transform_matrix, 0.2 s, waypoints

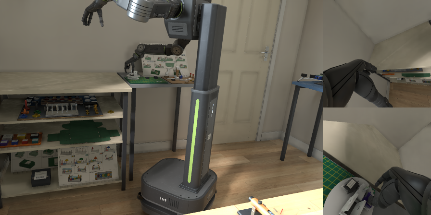R 595 -195 856, 1 1 -100, 74 67 1, 17, tips 13 19 104, 13 60 106, 5 37 62, -8 34 56, -18 33 50. L 377 403 1196, 0 0 -100, -100 0 0, 81, tips 13 10 103, 18 -89 104, 3 -90 105, -11 -90 102, -24 -88 86. Base. Camera -635 1472 1205, 46 -84 -29, -86 -50 6
right matrix: -0.669 0.744 0.010 0.595 0.744 0.669 0.006 -0.195 -0.003 0.011 -1.000 0.856; gripper: 0.017; thumb: 0.013 0.019 0.104; index: 0.013 0.060 0.106; middle: 0.005 0.037 0.062; ring: -0.008 0.034 0.056; little: -0.018 0.033 0.050
left matrix: -0.001 -1.000 0.001 0.377 -1.000 0.001 -0.003 0.403 0.003 -0.001 -1.000 1.196; gripper: 0.081; thumb: 0.013 0.010 0.103; index: 0.018 -0.089 0.104; middle: 0.003 -0.090 0.105; ring: -0.011 -0.090 0.102; little: -0.024 -0.088 0.086
base: 0.000 0.000 0.000

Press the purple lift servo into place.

right matrix: -0.669 0.743 0.010 0.594 0.743 0.669 0.009 -0.195 -0.001 0.014 -1.000 0.855; gripper: 0.016; thumb: 0.013 0.020 0.105; middle: 0.005 0.037 0.063; ring: -0.008 0.034 0.055; little: -0.018 0.032 0.050
left matrix: -0.001 -1.000 -0.002 0.379 -1.000 0.001 -0.003 0.403 0.003 0.002 -1.000 1.195
